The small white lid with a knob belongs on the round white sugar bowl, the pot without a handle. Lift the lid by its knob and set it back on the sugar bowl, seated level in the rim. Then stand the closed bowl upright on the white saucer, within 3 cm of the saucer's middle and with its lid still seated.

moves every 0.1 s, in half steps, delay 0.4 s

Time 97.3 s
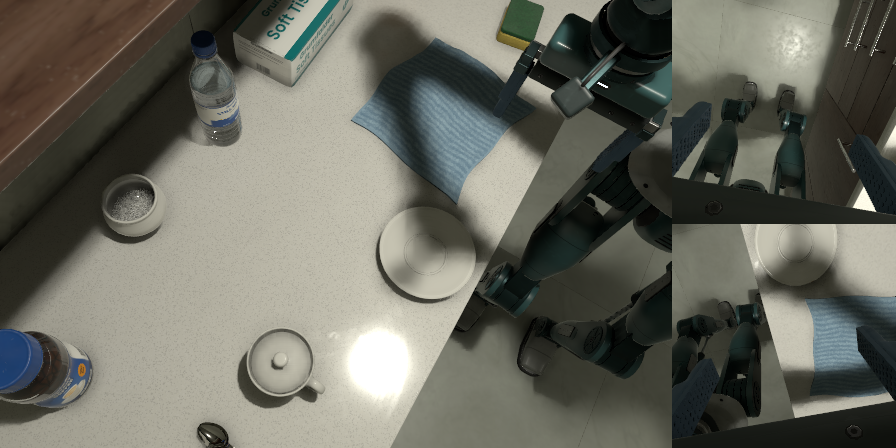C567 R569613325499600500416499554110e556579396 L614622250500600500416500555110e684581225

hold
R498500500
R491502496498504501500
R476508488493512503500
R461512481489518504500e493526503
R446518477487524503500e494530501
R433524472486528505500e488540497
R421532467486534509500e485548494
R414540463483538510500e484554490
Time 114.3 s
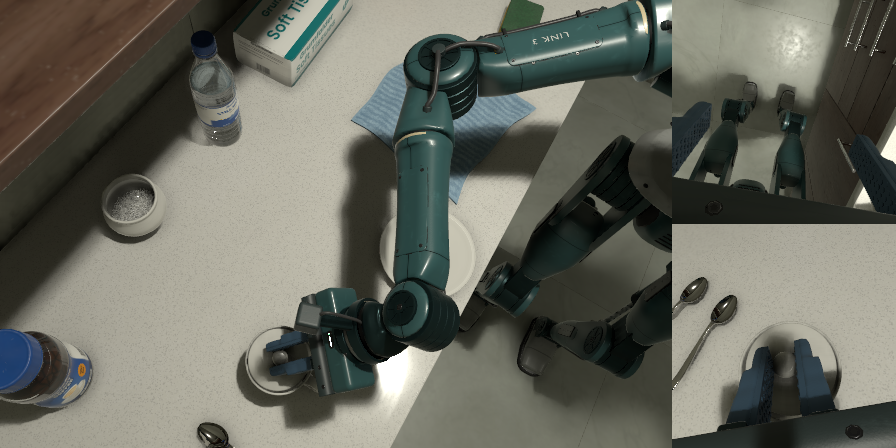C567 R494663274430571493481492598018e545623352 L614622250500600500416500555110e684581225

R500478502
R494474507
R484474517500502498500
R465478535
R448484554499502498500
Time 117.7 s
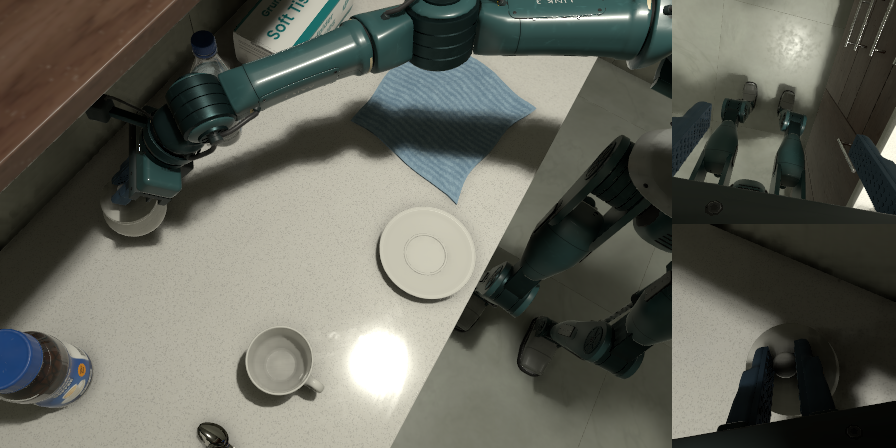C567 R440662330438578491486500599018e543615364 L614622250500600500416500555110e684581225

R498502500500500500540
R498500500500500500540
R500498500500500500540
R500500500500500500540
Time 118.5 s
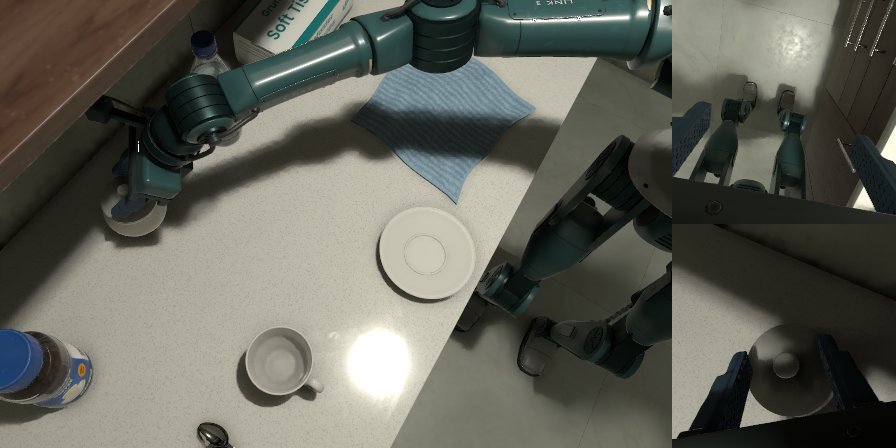C567 R440662330438578491486500599062e543615363 L614622250500600500416500555110e684581225

hold
hold
R500504500500500502500
R500512500
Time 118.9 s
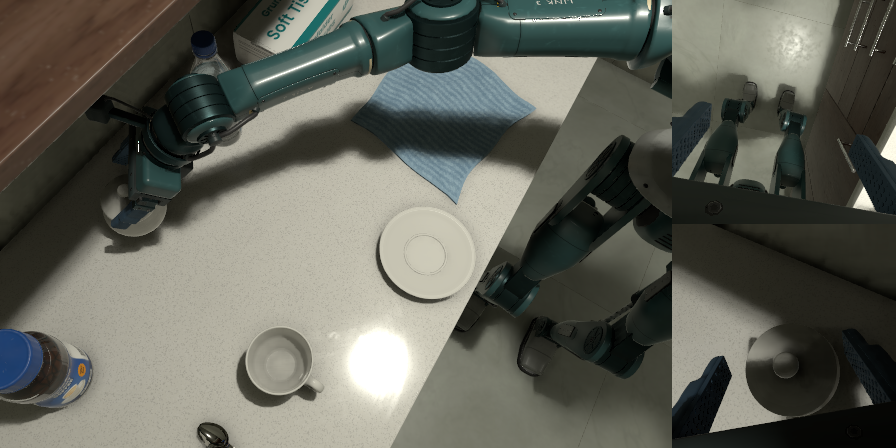C567 R440662330438578492486500599098e543615363 L614622250500600500416500555110e684581225

R498524500499500504500
R499540498498500508500
R499548498498500510500
R496550499498500510500
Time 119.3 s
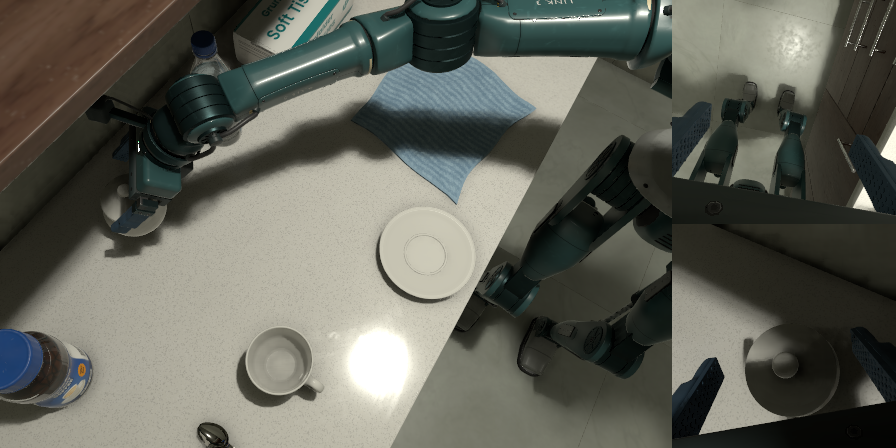C567 R439663330438578491486500599102e543615364 L614622250500600500416500555110e684581225

R498542501498500508500
R498530500499500506500
R498516500
hold
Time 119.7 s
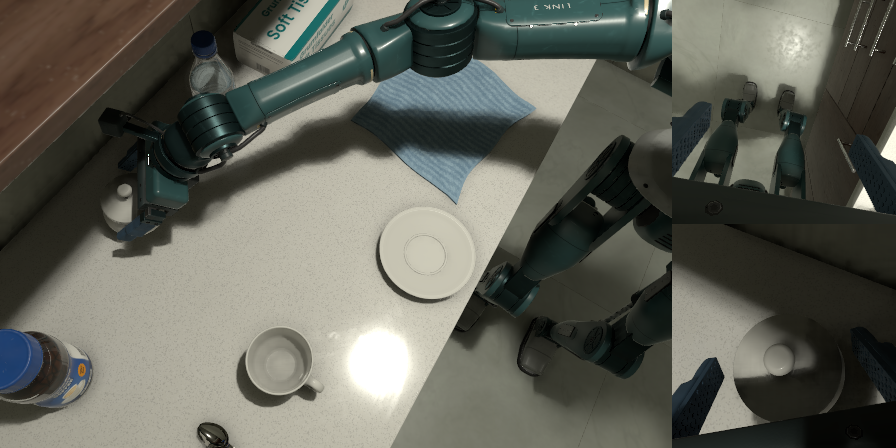C567 R439672330433574490486500599102e544619364 L614622250500600500416500555110e684581225

hold
hold
R500500500502500500460
R500500500500500500460
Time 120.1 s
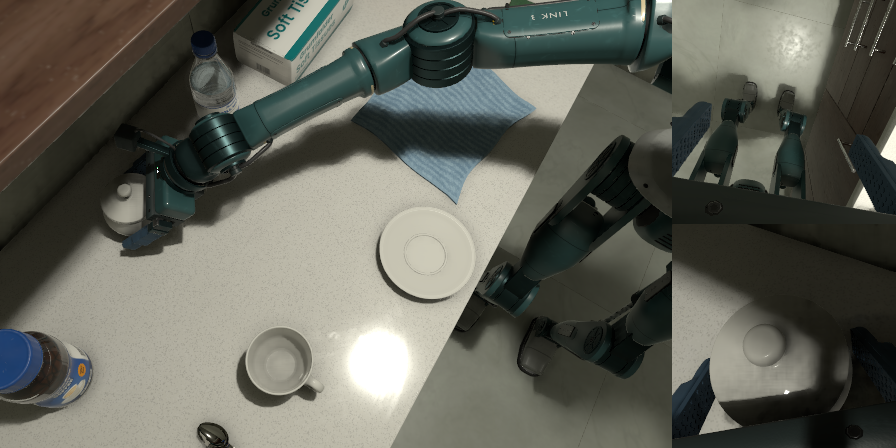C567 R438677330431571490486500599102e544621363 L614622250500600500416500555110e684581225

R500500500500500500460
R500500500500500500460
R500500500500500500490
R500500500500500500490
R502494500500500500490
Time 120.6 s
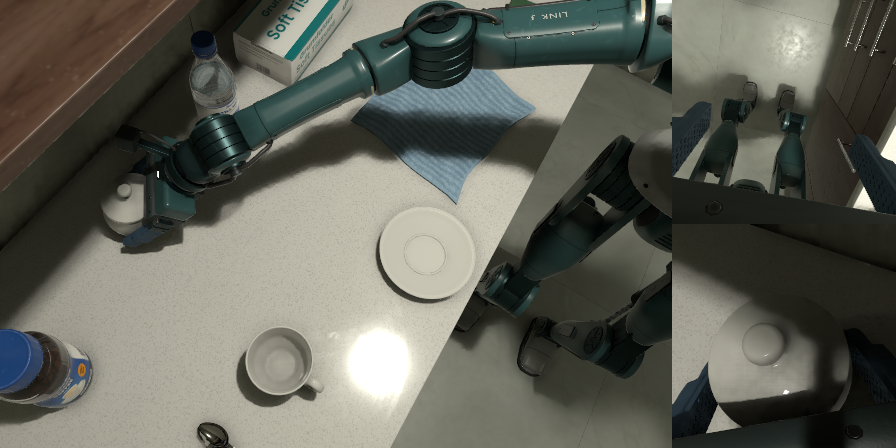C567 R438677330431571490486500599089e544621363 L614622250500600500416500555110e684581225

R502482500
R515468497500502500500
R541460493500506500500
R569462494500508500500
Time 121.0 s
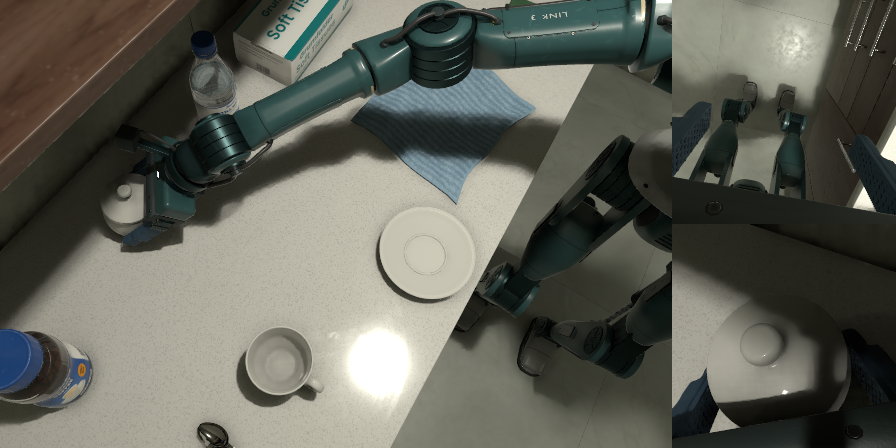C567 R439677330431571490486500599089e544621363 L614622250500600500416500555110e684581225

R592470493500512498500
R603480489500514498500
R606488488500514498500
R606494488499514498500
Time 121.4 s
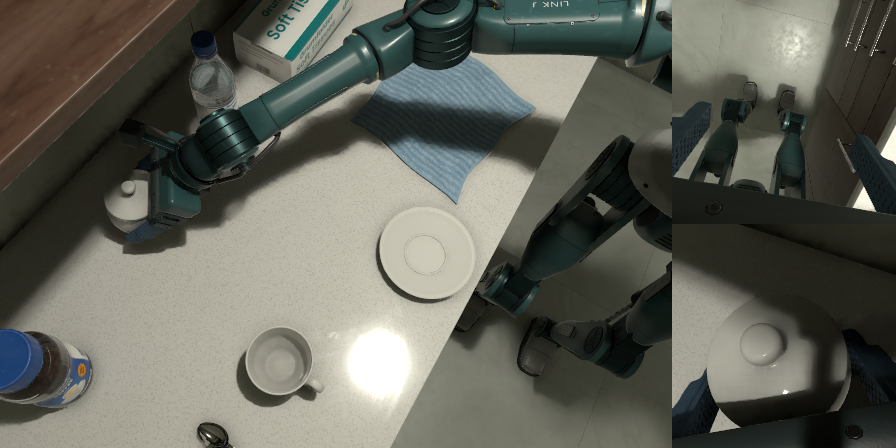C567 R444671329430571493489500599089e545616375 L614622250500600500416500555110e684581225

R603496489500516498500
R603496490500516498500
R606498488500516500500
R606500488500516500500
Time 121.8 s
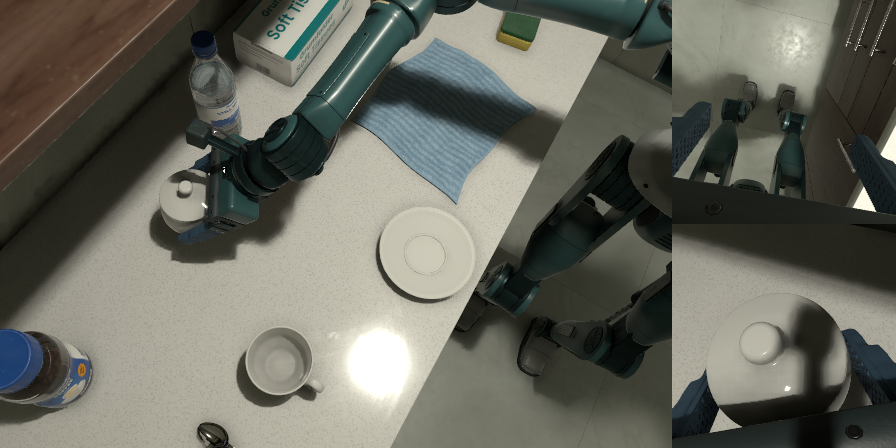C567 R467666327430571500499500600089e548608387 L614622250500600500416500555110e684581225

R604500488500514500500
R604498488500514498500
R606498488502516499500
R606498488502516500500
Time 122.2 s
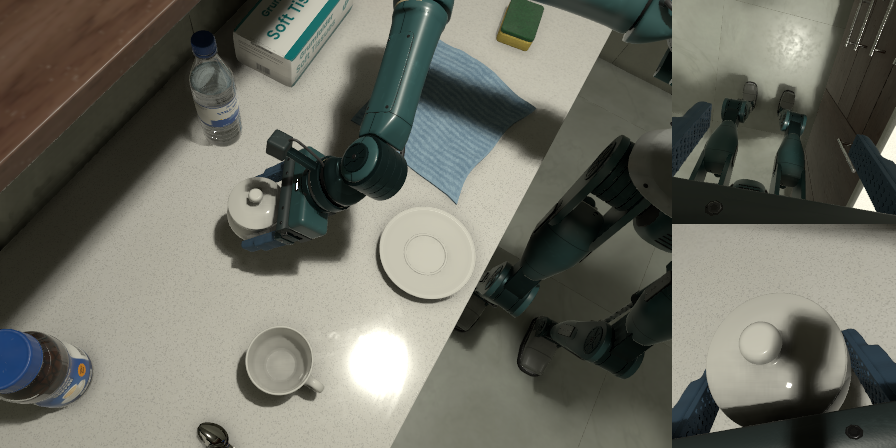C567 R490666324430571508511500599089e549606389 L614622250500600500416500555110e684581225

R604500486500516500500
R587500488500512500500
R559498493502508500500
R540498495500506498500
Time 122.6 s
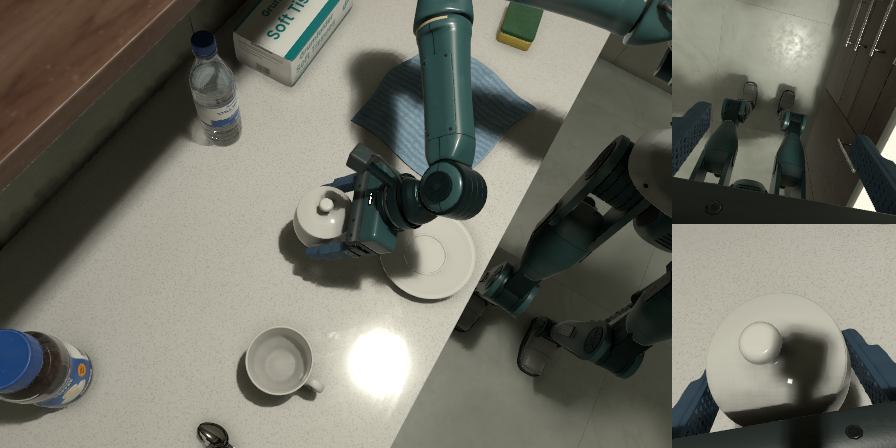C567 R513666321432571516522500598089e548611385 L614622250500600500416500555110e684581225

R536500494500506498500
R536500494500506500500e495514476
R536500494500504500500e488488471
R538502495500504500500e483466461
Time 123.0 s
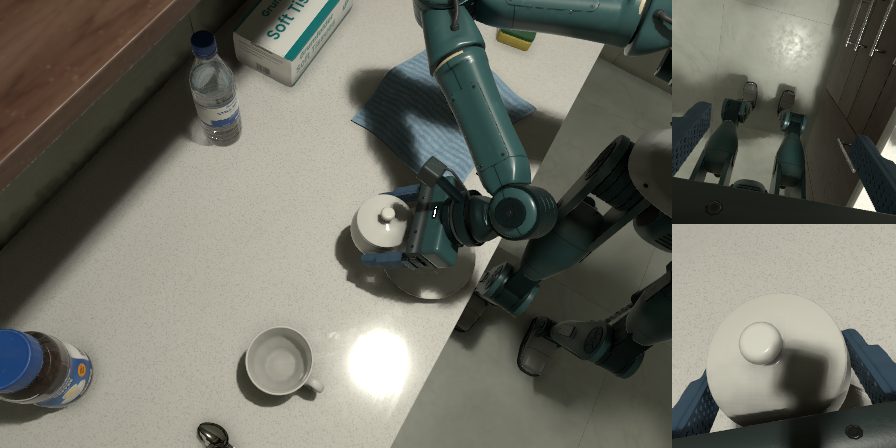C567 R529666319433571521530500595089e547618379 L614622250500600500416500555110e684581225

R540504497500506500500e480454452
R542508498502508499500e481460450
R542508498502508499500e486468445
R531512497e492480457
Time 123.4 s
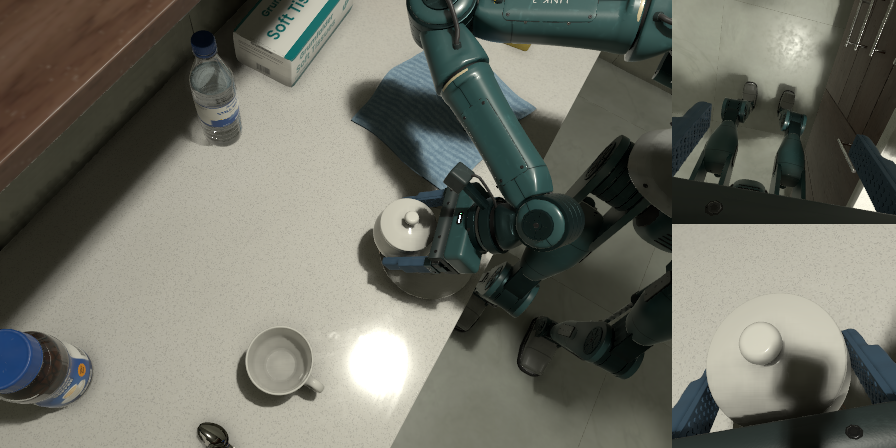C567 R537666317434571523533500594089e545616372 L614622250500600500416500555110e684581225

R521516499500502500500e496492472
R510514500500502500500
hold
hold
